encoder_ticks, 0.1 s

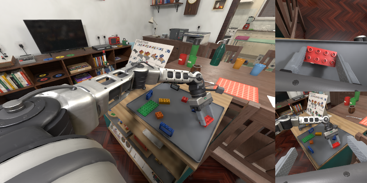R joints 65 67 -15 135 -74 66 13, 340 -135 380, 51 77 -38, 85 -53 4, 110. L joints 83 21 -96 53 -50 69 -81, 557 54 38, -12 -62 -78, -98 20 0, 62. Torso joints 321. Base. Head 46 36. Camera 101 63 430, 56 58 -59, 72 -70 0
2793,2809,1873,3590,1211,2801,2195,110,2989,2292,952,2647,1474,2829,1121,62,321,0,0,2048,2571,2458

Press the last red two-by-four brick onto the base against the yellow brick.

2788,2811,1874,3593,1209,2798,2195,110,3033,2353,931,2725,1488,2808,1175,51,323,0,0,2048,2571,2457
